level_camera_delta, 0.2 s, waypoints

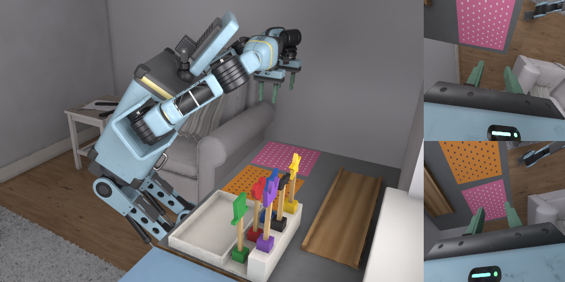R 227 478 1422, 0 100 0, -87 0 49, 44. L 328 477 1597, 0 100 1, -87 -1 50, 44. Base. Camera 774, 1 42 91, 100 -1 0

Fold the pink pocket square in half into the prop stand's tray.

R510530496500500500500 L497532505500498500500
